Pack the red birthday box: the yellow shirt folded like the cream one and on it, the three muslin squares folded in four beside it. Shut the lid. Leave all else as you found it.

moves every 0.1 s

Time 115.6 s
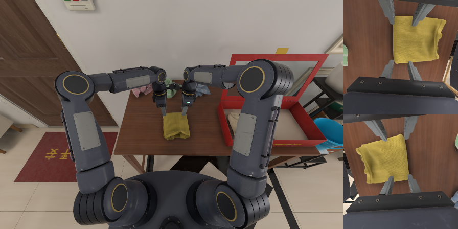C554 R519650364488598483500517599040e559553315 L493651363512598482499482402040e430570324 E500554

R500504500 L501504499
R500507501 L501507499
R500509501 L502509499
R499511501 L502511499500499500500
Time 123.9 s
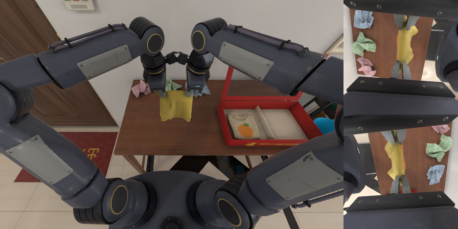C554 R519594345488598513500487599006e572533274 L494594345512598514500514401007e426540289 E500554

hold
hold
hold
hold
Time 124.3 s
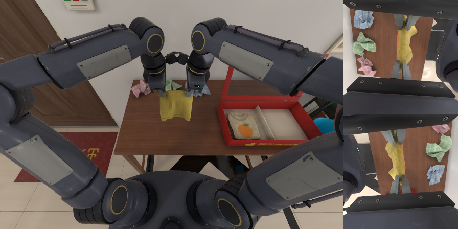C554 R519594345488598513500487599006e572533274 L494594345512598514500514401007e426540288 E500554

hold
hold
hold
hold
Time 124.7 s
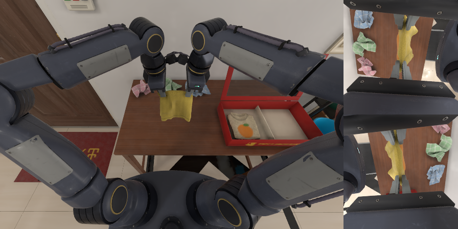C554 R519594345488598513500487599006e572533274 L494594345512598514500514401007e426540288 E500554

hold
hold
B500498500
B500491500
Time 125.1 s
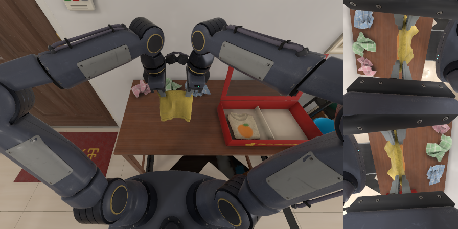C554 R519594345488598513500487599006e572533274 L494594345512598514500514401007e426540288 E500554

B500481500
B500470499
B500461499
B500453499
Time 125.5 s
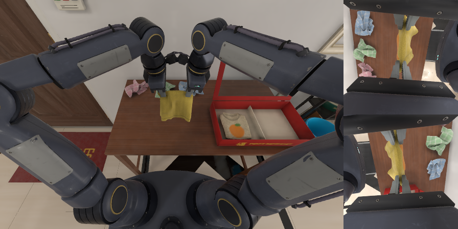C554 R519594345488598513500487599006e570533274 L495594345512598514500514401007e424540289 E500554

B499446499
B499441499
B500435499
B500433499
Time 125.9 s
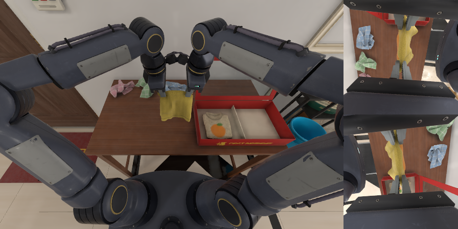C554 R519594345488598513500486599006e569533274 L494594345512598514500514401007e422540288 E500554

B500431499
B499430499
B499432499
B500436499
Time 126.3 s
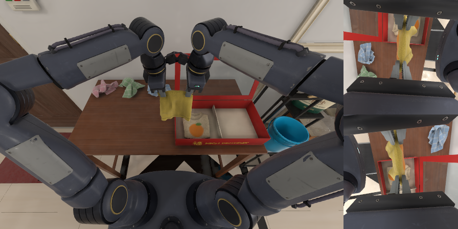C554 R519594345488598513500486599006e569533274 L494594345512598514500514401007e422540289 E500554

B500440499
B500448499
B500454499
B500462499
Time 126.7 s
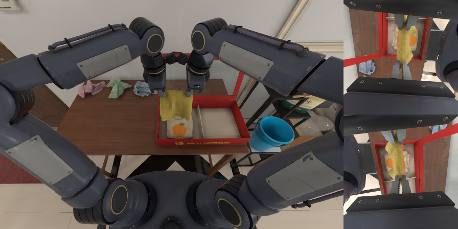C554 R518594345488598513500487599006e570533274 L494594345512598514500514401007e423540288 E500554

B499472499
B499482500
B500492500
hold
